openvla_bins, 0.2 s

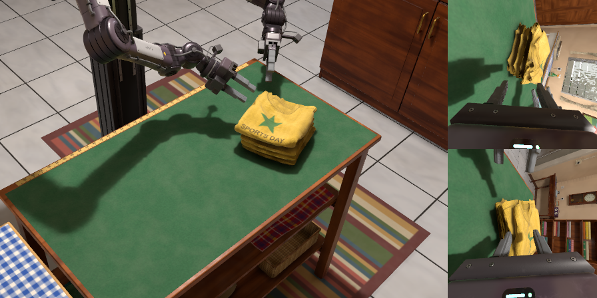R 71 -171 1640, 83 52 19, 48 -49 -73, 45. L 150 -247 1748, -8 94 -32, 2 -32 -95, 61. Base. Camera 1121, 6 -72 -69

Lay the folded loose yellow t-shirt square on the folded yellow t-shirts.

113 130 120 128 128 128 105 128 128 128 128 128 128 142 128 128 128
